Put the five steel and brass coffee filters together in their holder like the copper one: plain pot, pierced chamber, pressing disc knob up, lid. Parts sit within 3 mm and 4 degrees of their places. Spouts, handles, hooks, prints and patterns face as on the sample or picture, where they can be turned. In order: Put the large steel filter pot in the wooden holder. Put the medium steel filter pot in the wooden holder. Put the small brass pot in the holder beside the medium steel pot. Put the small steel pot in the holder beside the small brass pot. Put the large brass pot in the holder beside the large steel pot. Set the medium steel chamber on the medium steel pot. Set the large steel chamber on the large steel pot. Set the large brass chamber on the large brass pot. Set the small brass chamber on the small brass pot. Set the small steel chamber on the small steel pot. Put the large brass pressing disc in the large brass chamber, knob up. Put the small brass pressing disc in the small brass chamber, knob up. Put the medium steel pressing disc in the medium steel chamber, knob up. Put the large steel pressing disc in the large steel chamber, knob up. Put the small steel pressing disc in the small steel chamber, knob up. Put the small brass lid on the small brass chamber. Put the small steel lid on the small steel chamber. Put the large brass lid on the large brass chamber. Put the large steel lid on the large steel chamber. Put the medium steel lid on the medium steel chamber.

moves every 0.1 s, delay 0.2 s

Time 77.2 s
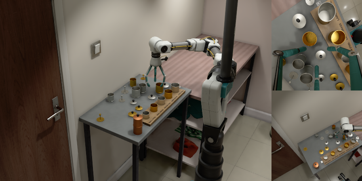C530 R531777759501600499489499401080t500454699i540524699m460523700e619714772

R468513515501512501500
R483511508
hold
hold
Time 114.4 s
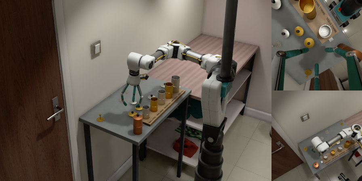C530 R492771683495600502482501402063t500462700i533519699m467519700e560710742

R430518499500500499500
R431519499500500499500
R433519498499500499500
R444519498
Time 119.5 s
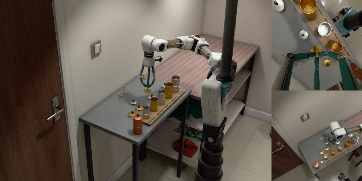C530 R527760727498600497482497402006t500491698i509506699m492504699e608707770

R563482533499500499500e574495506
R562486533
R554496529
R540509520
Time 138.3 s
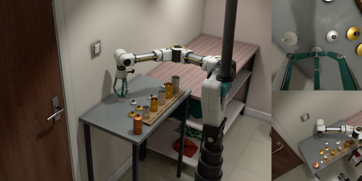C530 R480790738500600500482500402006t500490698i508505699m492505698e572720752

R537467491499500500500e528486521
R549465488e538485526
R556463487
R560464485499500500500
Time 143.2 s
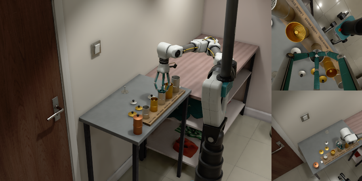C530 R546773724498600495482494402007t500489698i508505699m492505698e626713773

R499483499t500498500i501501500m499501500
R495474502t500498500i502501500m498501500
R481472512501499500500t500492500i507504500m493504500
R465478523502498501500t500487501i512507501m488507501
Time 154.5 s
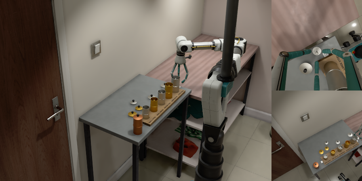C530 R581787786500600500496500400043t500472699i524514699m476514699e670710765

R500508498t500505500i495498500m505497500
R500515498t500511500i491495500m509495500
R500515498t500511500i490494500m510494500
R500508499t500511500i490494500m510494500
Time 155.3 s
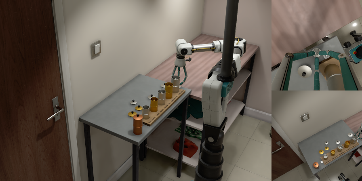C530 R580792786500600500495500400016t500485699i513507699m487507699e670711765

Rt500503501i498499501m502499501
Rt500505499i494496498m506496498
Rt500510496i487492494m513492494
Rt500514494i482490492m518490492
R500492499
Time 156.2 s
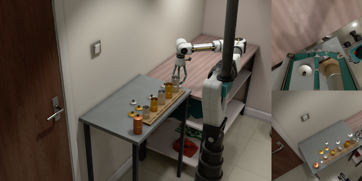C530 R580789786500600500495500400006t500491698i508505699m492505699e670710765

R499428496
R493432487
R484442472
R474457456499500500500
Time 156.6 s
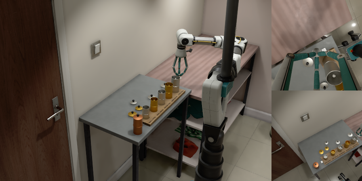C530 R580768786500600501495501400006t500491698i508505699m492505699e669709766

R467470444
R464481439e463499512
R463488436499500500500e459499511
R463492436e457498510
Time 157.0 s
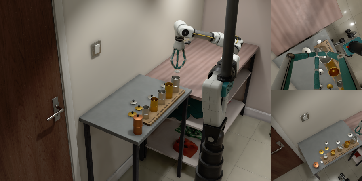C530 R572754772499600500495500400006t500491698i508505698m492505699e658709769

R462495435498500500500
R462497435
R462498435
R462498435e443498502
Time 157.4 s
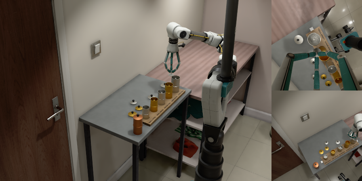C530 R560752751500600499495499400006t500491698i508505698m492505699e641708773

R463499435499500500500e444489499
R463500435e443488496
R463501435498500500500e441490492
R463502435e439493488
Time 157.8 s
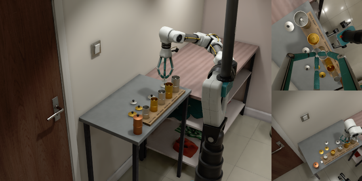C530 R547752730500600499495499400006t500491698i508505698m492505699e621706773

R462503436
R463504436
R463507436t500511496i483489492m518491492
R464512437499500501500
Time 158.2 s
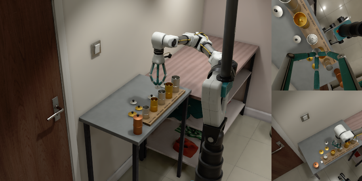C530 R534753709500600497495497400006t500491698i508505698m492505699e598703767

R465519440
R473526451
R482532468499500501500
R492529483
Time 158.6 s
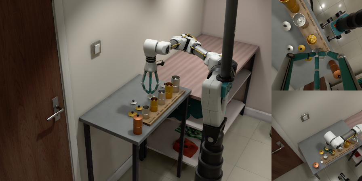C530 R523758689500600497495497400006t500491698i509505699m492505698e579706758

R498519494
hold
hold
hold
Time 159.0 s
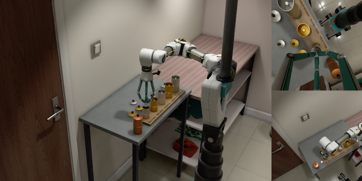C530 R519766683500600496495496400006t500491698i509505699m492505698e576710756

hold
R500500498
R500502498
R500505498
R500506499
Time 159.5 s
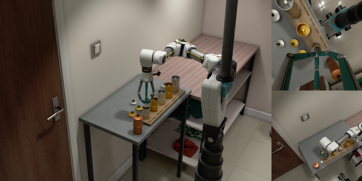C530 R519767683500600496495496400006t500491698i509505699m492505698e576711756

R500507499
R501507499
R501507498i482490492m517490492
R501506498
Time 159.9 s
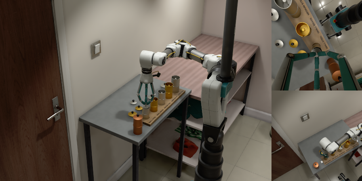C530 R519769683500600496495496400006t500491698i509505699m492505698e576712756

R500506498
R500506499
R500507499
R500507499
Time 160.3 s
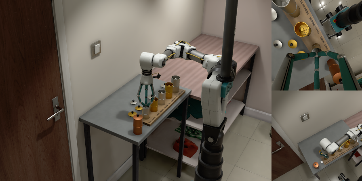C530 R519772683500600496495496400006t500491698i508505699m492505698e576714756

R501507498e503502502
R501506498
R501506499
R500504499
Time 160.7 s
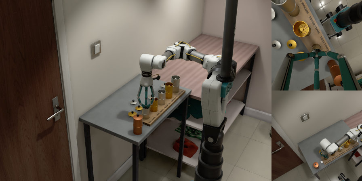C530 R519774683500600496495496400006t500491698i508505699m492505698e577714756

hold
hold
hold
hold
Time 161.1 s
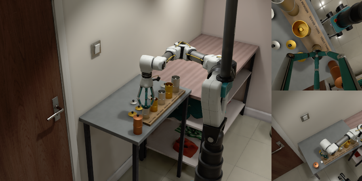C530 R519776683500600496495496400006t500491698i508505699m492505698e577715756

hold
hold
R500500498
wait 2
R501499499t500509497i485491493m514492494
R501498499t500504499i494496498m506496498
R501497499t500499500i501500500m499500500
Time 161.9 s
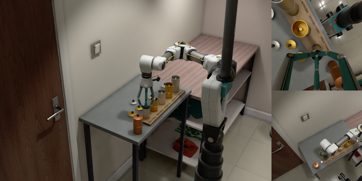C530 R519776683500600496495496400006t500491698i508505699m492505698e577715756

R500494499i501501500m499501500
R499486502t500498500i502501500m498501500
R496479509t500498500i502501500m498501500
R491482526501500500500t500496500i504502500m496502500
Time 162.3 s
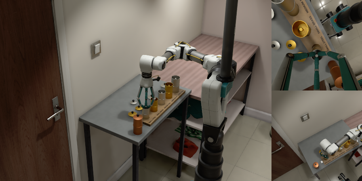C530 R519775683500600496495496400010t500489698i510506699m490506699e577714756

R485492544502500500500t500489500i509505500m491505500
R481505556503500500500t500486501i512507501m488507501
R480515560503500500500t500489501m490506501
R482528554
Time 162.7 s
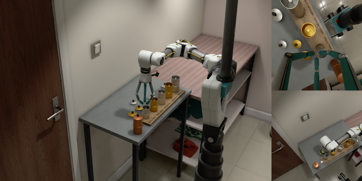C530 R516770693500600497495497400025t500480699i517509699m484509699e581712759

R486538544503500500500t500498500
R491543528i501501500
R495539514e507517502
R499526504
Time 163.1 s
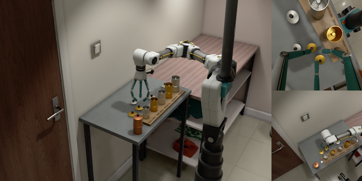C530 R510780710500600499495499400042t500472699i524513700m476514700e586718761

R500512500
hold
R500500498
hold
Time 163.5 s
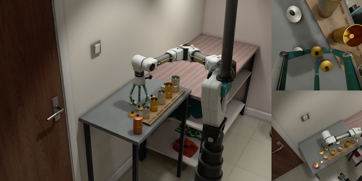C530 R509789713500600500495500400043t500472699i524514700m476514700e587720762

hold
R500509498t500505500i495497500m505497500
R500517498t500511500i490494500m510494500
R501517499t500512500i489494500m511494500
Rt500512500i489494500m511494500
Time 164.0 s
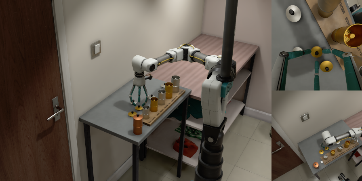C530 R509790713500600500495500400037t500475699i522513700m479512700e587722761

R501502499t500502500i496498499m504498499
Rt500510496i486492494m514492494
Rt500504500i499499500m501500500
Rt500508498i490494497m510494497
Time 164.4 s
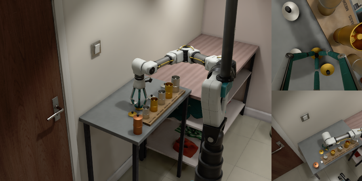C530 R509794713500600500495500400013t500486699i511507699m489506699e587723761

Rt500517494i478487491m521487491
Rt500524489i468481483m532481483
Rm531481483
hold
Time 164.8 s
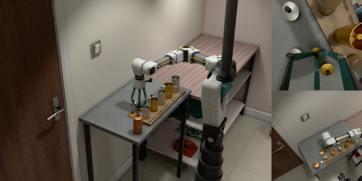C530 R509794713500600500495500400008t500489699i509506699m492506699e587723761

R500493499
R500482499
R501467498
R503453498
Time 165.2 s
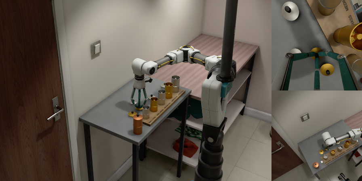C530 R509793713500600500495500400008t500489698i509506699m492506699e587722761

R509443495499500499500
R517440492498500498500e507470506
R528443488496500496500e511471507
R538449484495500495500e517474509
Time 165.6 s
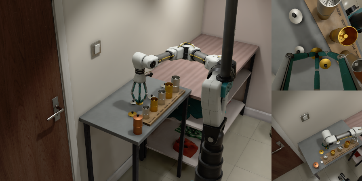C530 R510778712500600500495500400008t500489698i509506699m492506699e587715762

R545461481494500494500
R549475480494500494500
R543493482495500495500
R529511488496500496500
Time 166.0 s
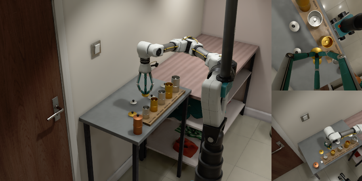C530 R523763707505600494495495400008t500489698i509506699m492506699e593708765

R514518493
R504515496
R501507498
hold
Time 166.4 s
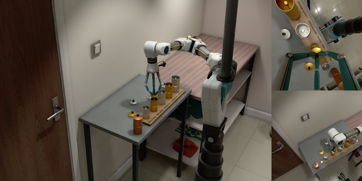C530 R532765703508599490495491401008t500489698i509506699m492506699e596710767

hold
Rt500522492i469481483
hold
R500501498
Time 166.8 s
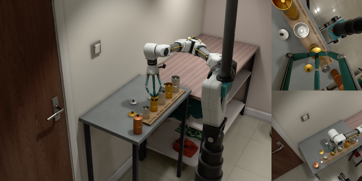C530 R533767703509599490495490401008t500489698i509506699m492506699e596711767

R500504498501500500500
R500506498501500499500
R500506498
R499505500
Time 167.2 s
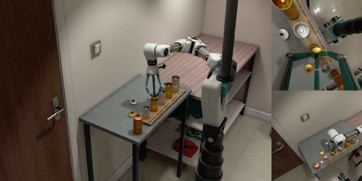C530 R533768703509599490495491401008t500489698i508506699m492505699e596711767

R497503501
R498502500501500501500
R499501499502500502500
R502502497503500504500
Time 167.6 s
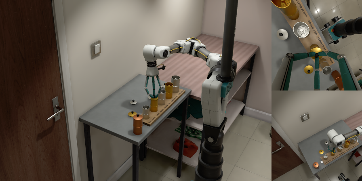C530 R532769704510599491495491401008t500489698i509506699m492505699e596712766

R504503497504500506500
R504505497504500506500
R503507497
R502508498502500503500
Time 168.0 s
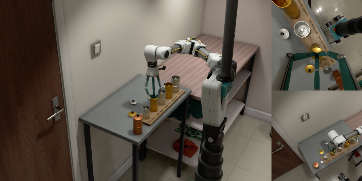C530 R532770704505600494495494400008t500489698i509506699m492506699e597712767

R502510498
R502509498501500502500
R502511498501500501500
R502513498t500524490i470482484m529482484
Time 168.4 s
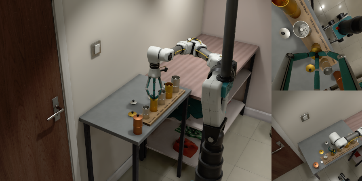C530 R532771703501600496495496400008t500489698i508506698m492505698e598713767

hold
hold
hold
R501506498t500521492i473483487m527483487
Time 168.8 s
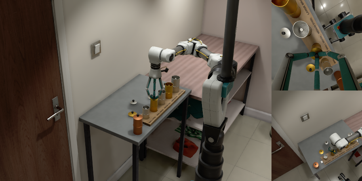C530 R532771703499600497495497400008t500489698i508506698m492506698e598713767

R501500498t500510497i487492495m512492495
R501498498t500499500i500500501m500500501
R501494498500500500500i501501500m499501500
R501484499t500499500i501501500m499501500
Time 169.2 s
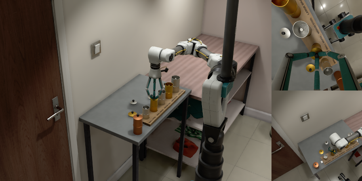C530 R532771703500600497495497400009t500488698i509506698m491506698e598713767

R497474502t500499499i501501499m499501499e502485501
R484474512501500500500t500497500i503501500m497501500e497484499
R470485523t500489501i510505501m490505501
R458504533501500500500t500487502i513506501m487506501
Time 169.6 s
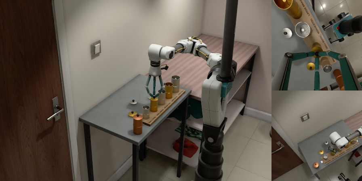C530 R531765705500600497496497400014t500486697i511508698m489507698e597709767

R452519538501500500500
R452531539502500500500t500495500m494503500
R452535538t500498500i502501500
R454540536502500501500
